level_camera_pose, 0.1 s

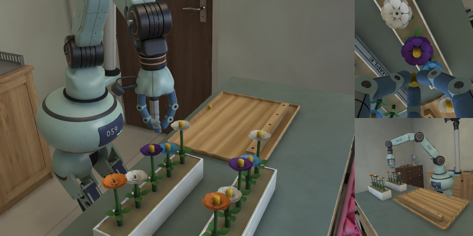R -62 438 803, 1 100 0, 3 0 100, 10, tips 0 -12 146, 11 6 147, -12 7 146. Base. Camera 699, -2 46 89, 100 3 0
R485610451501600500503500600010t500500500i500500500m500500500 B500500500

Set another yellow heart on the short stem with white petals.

R477613441500600500503500600000t500503499i496497498m504498498
